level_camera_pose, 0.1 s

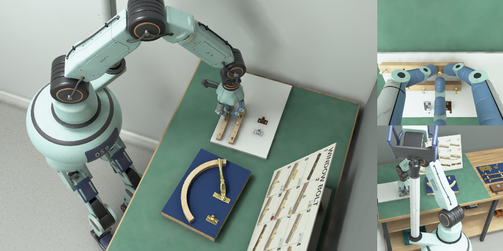R 108 1508 1070, 0 100 0, 78 0 62, 15, tips 0 -15 146, 14 8 147, -13 8 147. Base. Camera 1550, -2 83 56, 100 2 0
R527877518500600500578500562015t500500500i500500500m500500500 B500500500

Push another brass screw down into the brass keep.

R527878518500600500578500562015
